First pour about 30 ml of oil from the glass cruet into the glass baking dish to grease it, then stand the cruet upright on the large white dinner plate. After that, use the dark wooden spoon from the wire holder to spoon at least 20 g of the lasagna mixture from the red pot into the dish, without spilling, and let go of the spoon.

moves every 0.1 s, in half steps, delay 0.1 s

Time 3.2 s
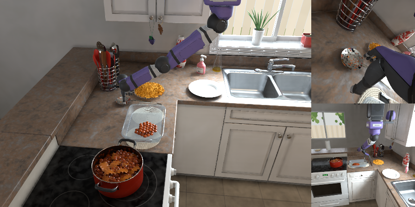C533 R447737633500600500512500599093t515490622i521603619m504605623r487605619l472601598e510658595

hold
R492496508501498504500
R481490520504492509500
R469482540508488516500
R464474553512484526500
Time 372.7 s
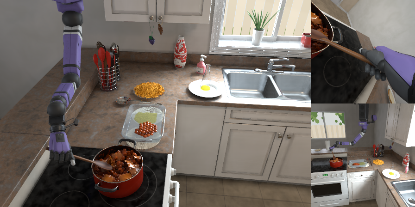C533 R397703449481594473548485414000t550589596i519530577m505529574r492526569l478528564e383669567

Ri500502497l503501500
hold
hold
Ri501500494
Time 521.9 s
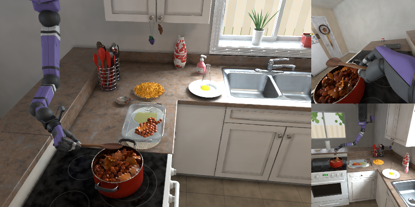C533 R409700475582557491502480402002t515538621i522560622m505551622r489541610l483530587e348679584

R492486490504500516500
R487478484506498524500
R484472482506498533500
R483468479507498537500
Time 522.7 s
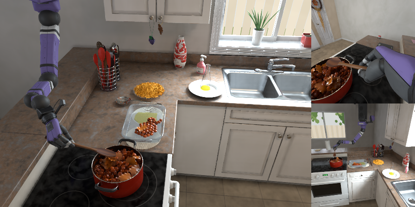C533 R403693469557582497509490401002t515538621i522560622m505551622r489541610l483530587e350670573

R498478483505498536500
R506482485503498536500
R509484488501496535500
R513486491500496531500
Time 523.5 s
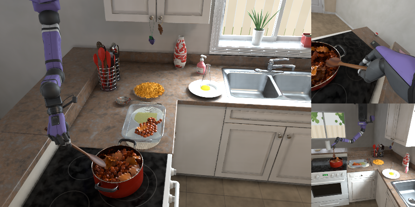C533 R403687464514599502515500401002t515538621i522560622m505551622r489541610l483530587e365661567

R513522499499500512500
R511530499
R508536500
R511534499499500498500
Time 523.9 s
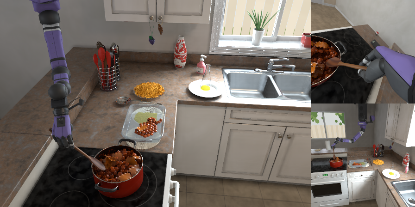C533 R406690464506600502515501401002t515538621i522560622m505551622r489541610l483530587e372659567

R512532501500500494500
R508532500500500492500
R511530499500500490500
R510532500500500490500
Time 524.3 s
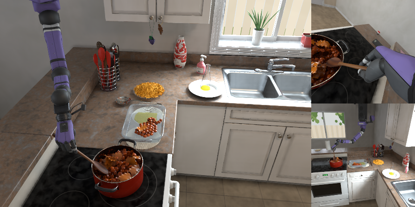C533 R408697464509600502515501401002t515538621i522560622m505551622r489541610l483530587e371660568

R510532500499500487500
R512532503499500487500
R510532500500500485500
R512530501500500485500
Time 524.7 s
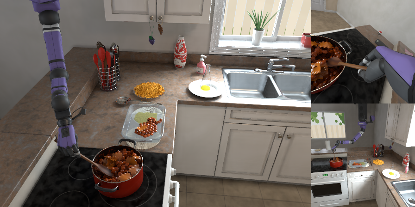C533 R410703464517599502515499401002t515538621i522561622m505551622r489541610l483530587e368662569

R512532501502500484500
R516530502502500484500
R516530502500500482500
R516530502500500482500
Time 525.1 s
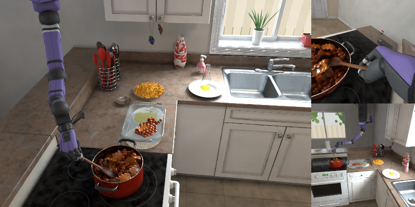C533 R413709464527596502515498401002t515538621i522561622m505551622r489541610l483530587e365663568

R516532504501498480500
R516528502500498477500
R511524505500498475500l500504503
R507518504500498475500l499506505
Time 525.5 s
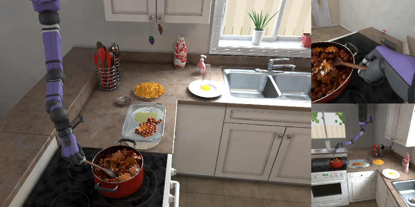C533 R416714464539592502514496401002t515539621i521561622m505551622r489541610l483530587e363663568

R501512502500498475500l498507505
R497508503500500475500l499502501
R493506504500502473500l501498498
R490506506500502473500l502496497
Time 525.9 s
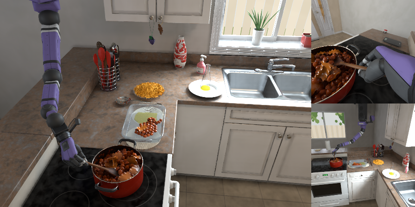C533 R416717464553585502513494401003t515538621i521561622m505551622r489541610l481537592e359663567

R486504507500504475500
R486502507500504477500
R487500511500506477500
R487494511498506475500
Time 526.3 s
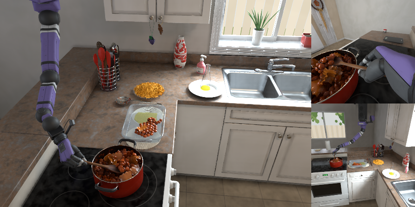C533 R414718466566575501510492401003t515538621i522561622m505551622r489541610l483533589e355664568

R488492516498508477500
R488488516497508479500
R490488514499506481500
R491492510500504484500
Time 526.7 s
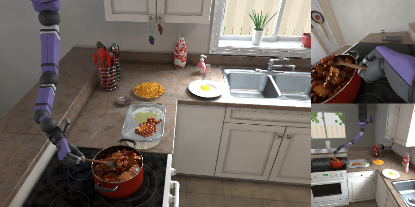C533 R412716468577564496503490401003t515538621i522560622m505551622r489541610l483533589e352670573

R497494505
hold
hold
hold
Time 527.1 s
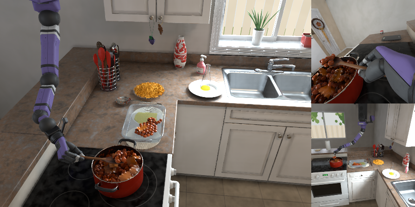C533 R411715470581558495501490401003t515538621i522560622m505551622r489541610l483533589e350672576

hold
hold
hold
hold
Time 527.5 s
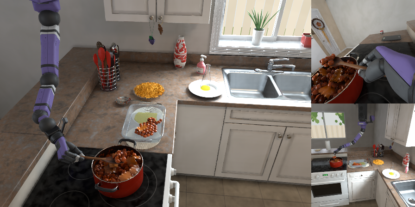C533 R411715470581558495501490401003t515538621i522560622m505551622r489541610l483533589e350672576

hold
hold
hold
hold
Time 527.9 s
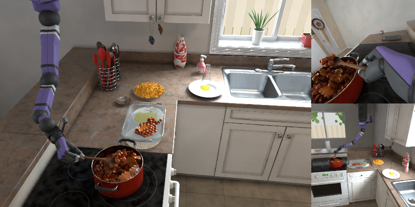C533 R411715470581558495501490401003t515538621i522560622m505551622r489541610l483533589e350672575

hold
hold
hold
hold
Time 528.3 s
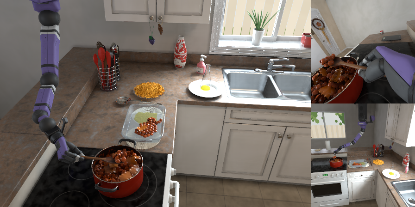C533 R411715470581558495501490401003t515538621i522560622m505551622r489541610l483533589e350672575

hold
hold
hold
hold
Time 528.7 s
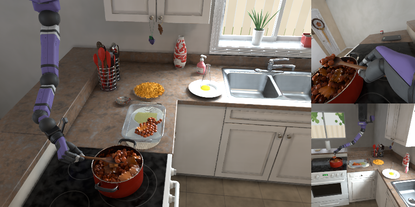C533 R411715470581558495501490401003t515538621i522560622m505551622r489541610l483533589e350672575

hold
hold
hold
hold
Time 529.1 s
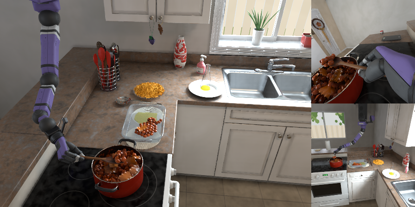C533 R411715470581558495501490401003t515538621i522560622m505551622r489541610l483533589e350672575

hold
hold
hold
hold
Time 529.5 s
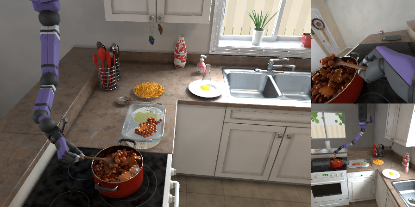C533 R411715470581558495501490401003t515538621i522560622m505551622r489541610l483533589e350672575

hold
hold
hold
hold
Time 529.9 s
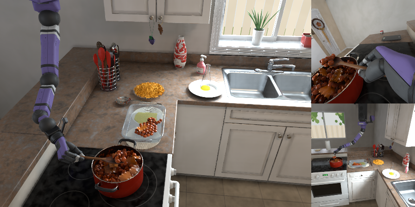C533 R411715470581558495501490401003t515538621i522560622m505551622r489541610l483533589e350672575

hold
hold
hold
hold
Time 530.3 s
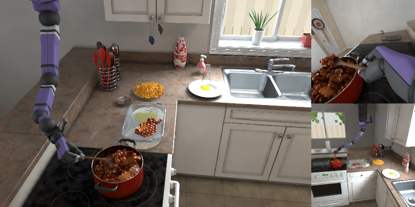C533 R411715470581558495501490401003t515538621i522560622m505551622r489541610l483533589e350672575

hold
hold
hold
hold
